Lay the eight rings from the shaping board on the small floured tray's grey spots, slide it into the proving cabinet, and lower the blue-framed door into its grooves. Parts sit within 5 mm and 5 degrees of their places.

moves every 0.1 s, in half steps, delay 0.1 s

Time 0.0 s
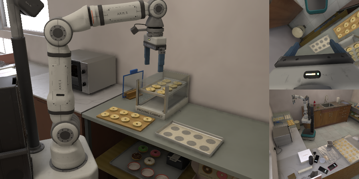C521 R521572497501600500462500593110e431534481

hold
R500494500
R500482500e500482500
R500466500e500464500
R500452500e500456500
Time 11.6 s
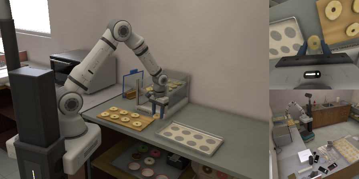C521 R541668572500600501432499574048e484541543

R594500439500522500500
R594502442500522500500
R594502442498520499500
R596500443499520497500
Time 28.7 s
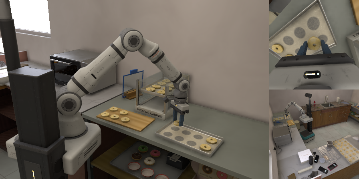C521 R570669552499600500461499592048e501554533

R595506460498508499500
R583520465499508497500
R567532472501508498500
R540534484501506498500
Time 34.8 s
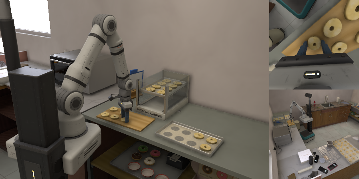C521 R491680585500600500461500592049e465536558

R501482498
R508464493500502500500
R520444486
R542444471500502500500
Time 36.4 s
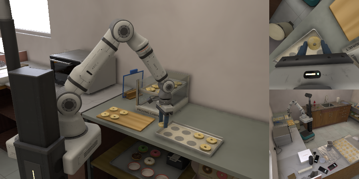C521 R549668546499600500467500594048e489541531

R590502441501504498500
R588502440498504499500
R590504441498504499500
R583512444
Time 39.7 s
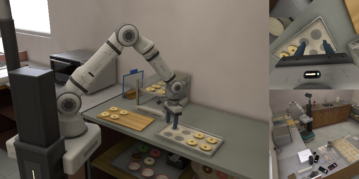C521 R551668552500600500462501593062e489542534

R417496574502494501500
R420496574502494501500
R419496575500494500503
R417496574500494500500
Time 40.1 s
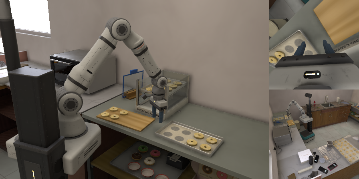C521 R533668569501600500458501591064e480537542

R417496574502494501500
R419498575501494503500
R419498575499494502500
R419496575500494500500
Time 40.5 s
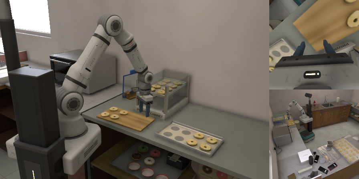C521 R517667583500600500455500589065e473535548

R419496575502492501500
R420498574502492501500
R421500572502494501500
R428514567502494501500
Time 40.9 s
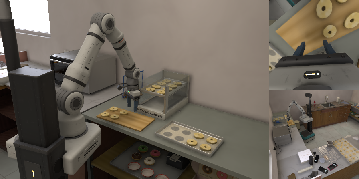C521 R497667602501600500449500586065e461534558

R442528556500494500500
R465534533499496502500
R486528513
R499516502502498501500
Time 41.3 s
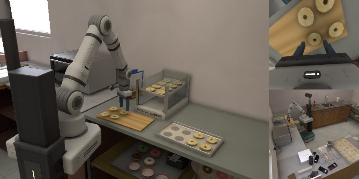C521 R489673610500600499447501585065e459537565

hold
hold
hold
R498512499
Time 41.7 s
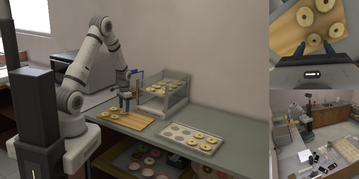C521 R489674610500600500446500584065e460538566

R497524498
R496528500
R496524500
R497516498
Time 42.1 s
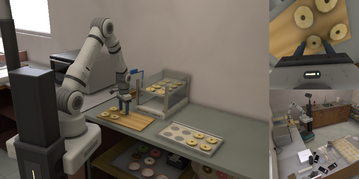C521 R488679610500600500446500584065e461540569

hold
hold
R500498500500500500482
hold
hold
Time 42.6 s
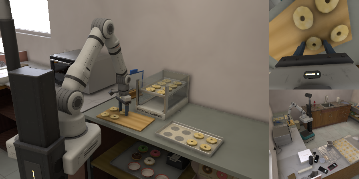C521 R488680610500600500446500584059e462542570

hold
R500498500
R500488500500502500500
R504472498
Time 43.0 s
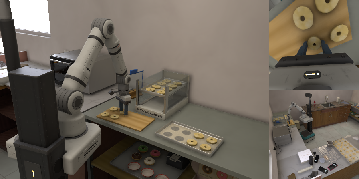C521 R488680610500600500446500584048e461541569

R514452485500504500500
R527440469500508500500
R547454447500508500500
R565478429500508500500
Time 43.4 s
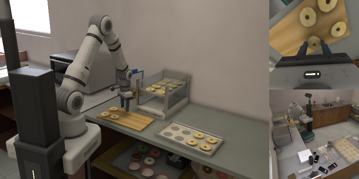C521 R491671606500600500449500586048e460536563

R574494421500508500500
R575500419500508500500
R576500422500508500500
R578502425498508499500
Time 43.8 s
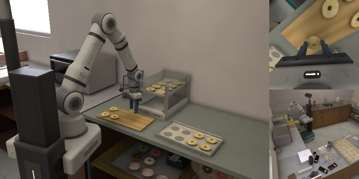C521 R508668588500600501455499590048e469534550

R584502431498508499500
R587502435498508499500
R593502441500508500500
R596502447500508500500
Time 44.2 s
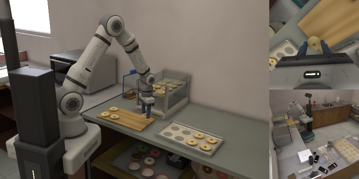C521 R524668574500600500460500592048e476536545

R600502452498508499500
R601502457498506499500
R605502464499506497500
R604502468501508498500
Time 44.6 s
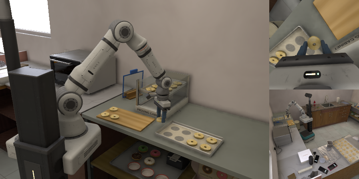C521 R545669563499600500465500594048e487542540

R605502471500508500500
R603506470498508499500
R592518473499508497500
R573530478501508498500
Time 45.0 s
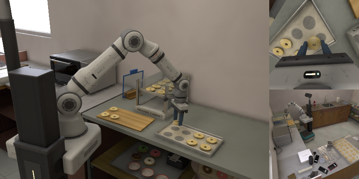C521 R568669556499600500471500596048e499552536

R544534488500506500500
R518530497
R502516501
hold
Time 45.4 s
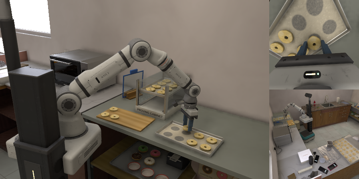C521 R579676553499600500475500597048e507562535

hold
hold
R499510502
R499520502
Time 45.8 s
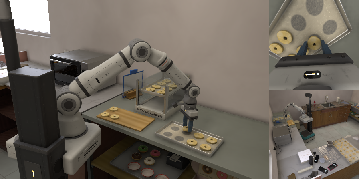C521 R578677553500600500475500597048e507562535

R499524502
R497520501501500498514
R497512501
hold
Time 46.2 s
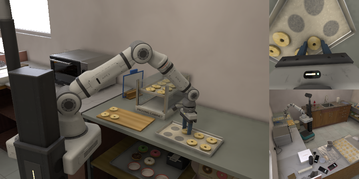C521 R578682554501600500475500597050e508564536

hold
hold
R500500500
R500498500
R500488500
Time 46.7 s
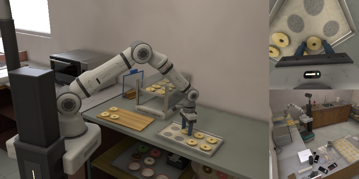C521 R578682554500600500475500597062e508564536

R496472500
R481450505
R461436512500498500500
R430450521
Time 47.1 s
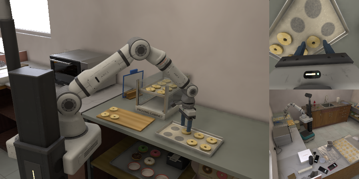C521 R575674555501600500475500597062e505560535

R406474526
R394490531499498502500
R393494533
R393496533
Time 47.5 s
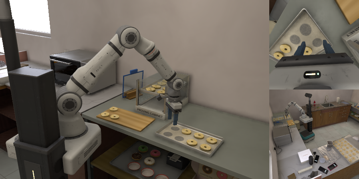C521 R555669561500600500473500596062e493547538

R393496533500498500500
R395496534
R395496536499498502503
R396496539
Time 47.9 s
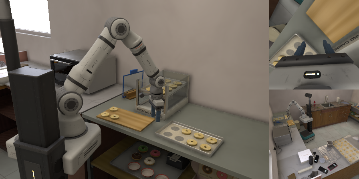C521 R532668568501600500472500596062e481538541

R398496540502498501500
R399496543502498501500
R398496544
R398498547499498502500
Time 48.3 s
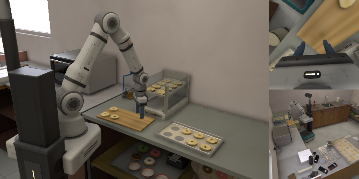C521 R510667577501600500471500596065e469532546

R400498548
R402496549502498501500
R405500549502498501500
R414514545
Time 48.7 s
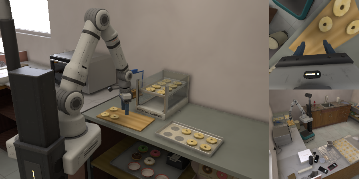C521 R485667589501600500470500595065e455529552

R428526537500498500500
R457532521
R483530509
R498518503501500503500
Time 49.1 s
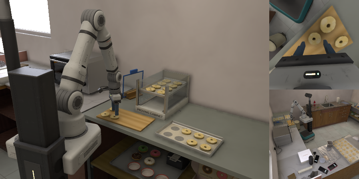C521 R475672595501600500469501595065e452531558

hold
hold
hold
hold
R498510499
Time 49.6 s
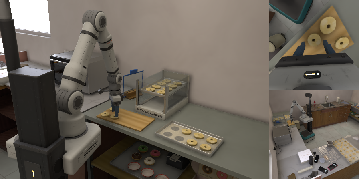C521 R475674595500600500469500595065e453532560

R497522498
R497528498
R498528499
R498516499
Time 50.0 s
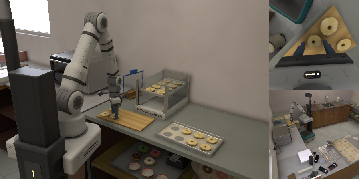C521 R474678595500600500469500595065e455534563

hold
hold
R500500500500500500482
hold
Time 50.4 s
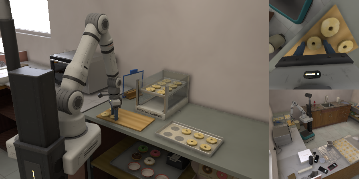C521 R474680594500600500469500595065e456535564

hold
hold
hold
hold
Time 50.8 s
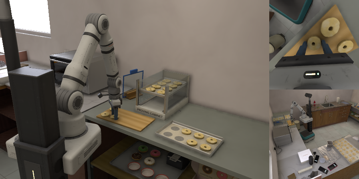C521 R474680595500600500469500595051e456535564

R500496500
R500486500
R503474499
R515454490
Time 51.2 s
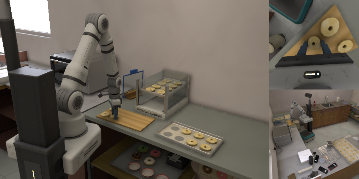C521 R474679595500600500469500595048e455535563

R533440480500502500500
R557454462
R578476450500502500500
R590494446500502500500
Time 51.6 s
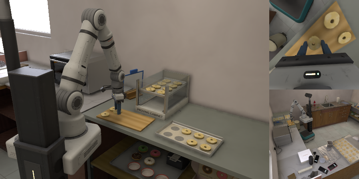C521 R483668588500600500470500595048e456529551

R593500443500502500500
R592502442498502499500
R593502443498502499500
R593502443
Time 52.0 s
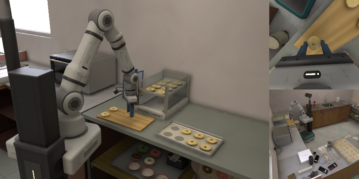C521 R501668578500600500471500596048e464530546

R593502443501502498500
R592504442
R592502442498502499500
R593502443498504499500
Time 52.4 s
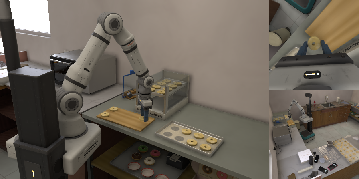C521 R521668565500600501472499596048e474533540

R593502443
R592502442
R592502442500502500500
R592504445
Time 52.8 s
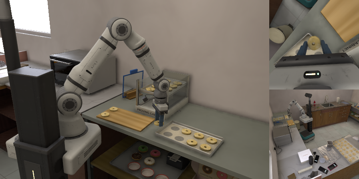C521 R541669552500600500474500597048e485538534

R590506446498502499500
R579518451
R563532460499502497500
R536534477
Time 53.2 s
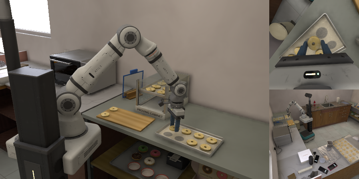C521 R560671541500600500475500597048e496546528

R514528492500502500500
R503516499
hold
hold
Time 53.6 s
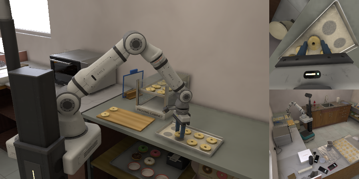C521 R565677537500600500477500597048e501552527

hold
hold
R500508500
R498518499
